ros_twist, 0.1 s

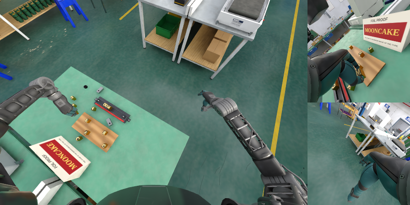R 479 -330 900, 0 0 -100, 100 0 0, 96, tips 15 -12 123, 21 106 124, 4 106 125, -13 107 122. L 404 536 900, -1 1 -100, 77 63 0, 10, tips 15 -29 124, 15 -65 125, 7 -44 63, -10 -42 56. Camera 216 0 1566, 36 0 -93, 0 -100 0

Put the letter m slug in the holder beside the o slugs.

right_twist: {linear: {x: 0.000, y: 0.001, z: 0.000}, angular: {x: 0.00, y: 0.00, z: 0.00}}
right_gripper: {position: 0.096}
right_thumb: {thumb_x: 0.000, thumb_y: 0.000, thumb_z: 0.000}
right_index: {index_x: 0.000, index_y: 0.000, index_z: 0.000}
right_middle: {middle_x: 0.000, middle_y: 0.000, middle_z: 0.000}
right_ring: {ring_x: 0.000, ring_y: 0.000, ring_z: 0.000}
left_twist: {linear: {x: 0.113, y: -0.185, z: 0.000}, angular: {x: 0.00, y: -0.01, z: -1.58}}
left_gripper: {position: 0.000}
left_thumb: {thumb_x: 0.000, thumb_y: 0.000, thumb_z: 0.000}
left_index: {index_x: 0.000, index_y: 0.000, index_z: 0.000}
left_middle: {middle_x: 0.000, middle_y: 0.000, middle_z: 0.000}
left_ring: {ring_x: 0.000, ring_y: 0.000, ring_z: 0.000}
